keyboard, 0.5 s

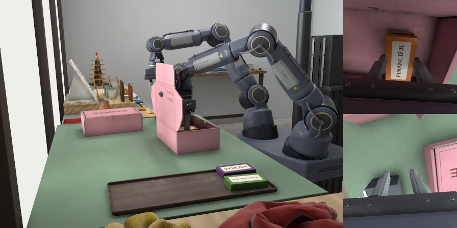R -64 227 1463, 3 100 -8, -98 2 -18, 40. L 43 330 1263, 0 100 0, -32 0 95, 55. Base. Camera 377, 0 21 98, 100 2 0

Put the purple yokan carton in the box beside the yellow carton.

L> f1 s2 z13
